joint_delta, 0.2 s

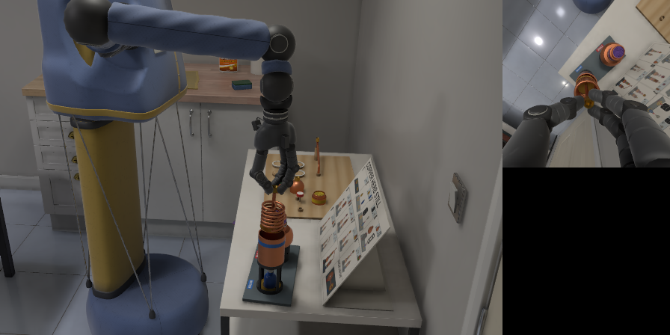R joints 125 61 -129 90 -82 16 63, 748 -615 333, 0 1 -100, 62 79 1, 5, tips 0 -14 176, 15 13 177, -15 13 178. Torso joints 784. Base. Camera 1086 -1845 994, -28 86 -43, 95 32 2

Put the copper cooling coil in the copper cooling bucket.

R494502499501504493500495t500514494i500490496m500487495 B500500500
